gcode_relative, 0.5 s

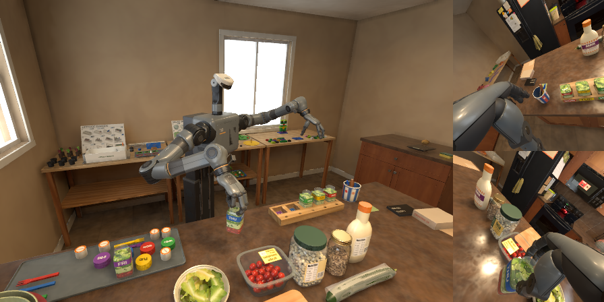R 473 -430 235, 0 2 -100, 97 -26 0, 41, tips 16 15 124, 26 72 125, 6 72 125, -13 42 57. L 514 381 359, 1 -1 -100, -100 0 -1, 96, tips 17 13 122, 29 -106 123, 6 -107 125, -18 -107 121. Base. Camera 856 -1038 701, -55 77 -32, 81 58 1

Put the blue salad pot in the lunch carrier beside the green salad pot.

T1 G91 G1 X42.9 Y144.7 Z-2.9 A-0.2 B0.0 C16.6 S26.1
